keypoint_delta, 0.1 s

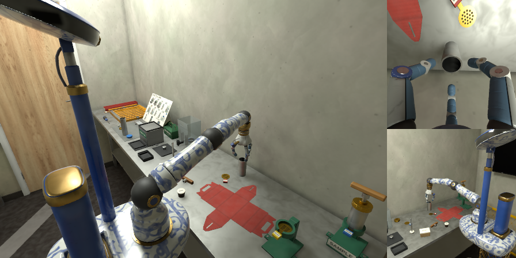R 284 650 1070, 8 99 7, -14 -6 99, 71, tips 0 -43 147, 38 22 146, -38 22 147. Base. Camera 789, -1 40 92, 100 2 0

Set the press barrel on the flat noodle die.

R498519500498500502499502493t500503500i496497499m504497499 B500500500
